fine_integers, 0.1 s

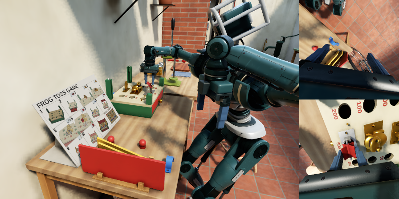R 345 -369 164, 0 0 -100, 87 -50 0, 35. L 319 314 280, 0 1 -100, 0 100 1, 110. Base. Camera 633 776 563, -22 -89 -40, -97 24 1
34532,-36912,16358,-27165,-15776,39,3466,31907,31369,28041,-13,31371,82,11000,0,0,0

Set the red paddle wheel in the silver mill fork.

34625,-36868,15378,-27174,-15777,11,3094,31888,31405,28024,-16,31372,79,11000,6,17,-3
